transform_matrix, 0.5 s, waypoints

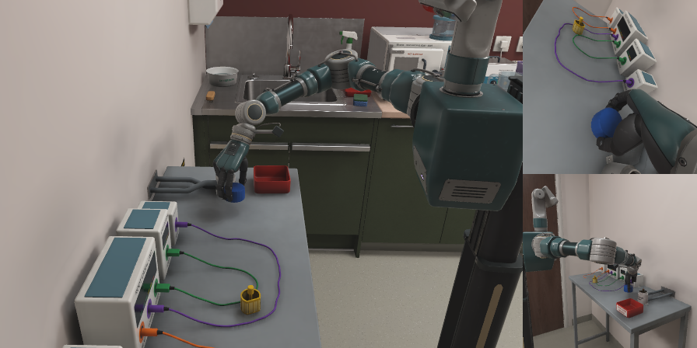R 544 -174 65, 0 0 -100, 42 91 0, 52, tips 16 13 124, 24 80 125, 6 80 125, -10 42 56, -22 42 51. Base. Camera 353 921 685, 9 -89 -45, -99 -11 2
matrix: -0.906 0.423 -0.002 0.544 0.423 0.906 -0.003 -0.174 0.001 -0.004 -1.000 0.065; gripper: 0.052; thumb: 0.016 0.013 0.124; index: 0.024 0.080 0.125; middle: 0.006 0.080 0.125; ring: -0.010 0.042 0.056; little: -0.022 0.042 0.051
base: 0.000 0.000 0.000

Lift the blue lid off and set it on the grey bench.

matrix: -0.795 0.607 -0.001 0.544 0.607 0.795 0.002 -0.174 0.002 0.000 -1.000 0.025; gripper: 0.037; thumb: 0.017 0.040 0.119; index: 0.023 0.066 0.123; middle: 0.006 0.066 0.122; little: -0.021 0.041 0.051
